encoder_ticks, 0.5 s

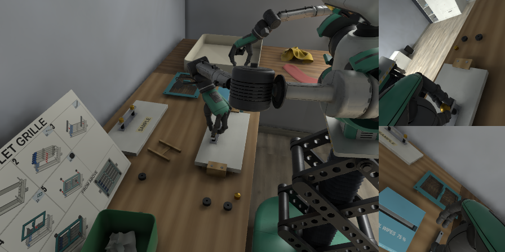R joints 72 104 -64 136 71 -56 41, 411 -342 155, 0 -1 -100, 100 0 0, 34, tips 14 23 124, 24 71 126, 7 72 126, -10 40 66, -21 39 60. L joints 102 17 -106 79 112 -110 -155, 445 89 78, -1 -1 -100, 81 -59 0, 8, tips 15 -33 124, 25 -53 126, 6 -58 126, -10 -43 56, -22 -42 51. Torso joints 223. Camera 334 862 638, 21 -79 -57, -97 -25 0
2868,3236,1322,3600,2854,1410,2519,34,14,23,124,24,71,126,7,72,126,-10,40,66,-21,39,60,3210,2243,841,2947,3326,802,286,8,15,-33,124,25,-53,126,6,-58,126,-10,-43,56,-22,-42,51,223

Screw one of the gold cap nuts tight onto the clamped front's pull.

2869,3237,1323,3600,2857,1409,2517,34,15,22,124,24,71,126,7,72,126,-10,40,66,-21,39,60,3251,2220,798,2994,3279,806,148,16,16,-28,124,24,-58,126,6,-61,126,-9,-42,56,-22,-41,51,223
